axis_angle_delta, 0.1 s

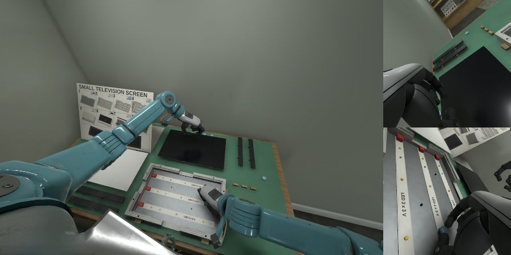R 319 62 14, 3 5 -100, 54 84 5, 6, tips 18 32 107, 19 60 108, 7 45 63. L 555 231 95, 2 -5 -100, -42 91 -6, 11, tips 18 -28 106, 18 -66 108, 6 -43 74. Base. Head 25 44. Camera 126 35 598, 65 31 -69, 43 -90 0

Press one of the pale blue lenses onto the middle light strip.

right position: 0.6 -0.6 2.4; rotation: 0.00 0.00 1.00 0.5; gripper: 1.1; thumb: 0.0 -0.4 0.0; index: 0.0 0.4 0.0; middle: 0.0 0.0 0.1
left position: 0.0 0.0 0.0; gripper: 1.1; thumb: 0.0 0.0 0.0; index: 0.0 0.1 0.0; middle: 0.0 0.0 0.0
base: 0.0 0.0 0.0
